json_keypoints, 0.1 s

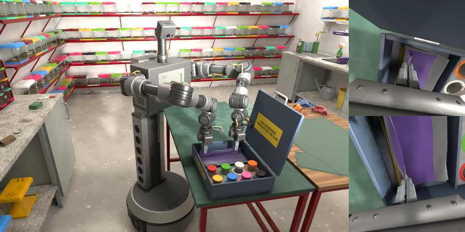R 442 -46 63, 0 0 -100, 82 -57 0, 2. L 547 107 64, 0 0 -100, 82 -57 0, 2. Base. Camera 1116 -956 799, -64 64 -42, 71 71 0
{"right": {"points": [442.3, -45.3, 183.3, 432.9, -39.3, 63.2, 451.2, -52.2, 63.3]}, "left": {"points": [547.0, 106.5, 183.9, 555.9, 100.3, 63.9, 537.6, 113.0, 64.0]}, "base": [0.0, 0.0, 0.000]}

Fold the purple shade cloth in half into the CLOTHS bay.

{"right": {"points": [441.0, -44.4, 180.8, 432.3, -38.7, 60.8, 449.4, -50.7, 60.8]}, "left": {"points": [545.7, 107.7, 181.0, 554.2, 101.7, 60.9, 536.6, 114.0, 61.0]}}
